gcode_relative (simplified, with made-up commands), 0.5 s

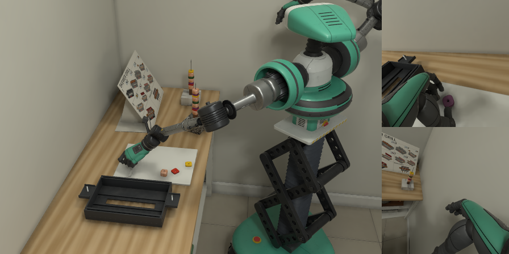R 330 -239 476, 0 0 -100, 100 0 0, 96, tips 15 -12 123, 21 106 124, 4 106 125, -13 107 122, -28 104 102. L 440 642 35, 41 -9 -91, -21 -98 0, 23, tips 16 -20 106, 17 -73 107, 6 -44 74, -10 -40 66, -21 -39 59. Base. Camera -817 1378 1182, 63 -54 -56, -66 -75 -1

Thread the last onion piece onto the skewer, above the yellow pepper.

T2 G91 G1 X7.7 Y1.6 Z-27.0 A0.0 B0.0 C0.0 S22.7
T2 M100 (thumb) -0.1 -0.8 1.0
T2 M100 (index) 0.6 0.4 0.4
T2 M100 (middle) 0.0 0.5 0.6
T2 M100 (ring) 0.0 -1.5 -0.3
T2 M100 (little) 0.9 0.1 -0.7
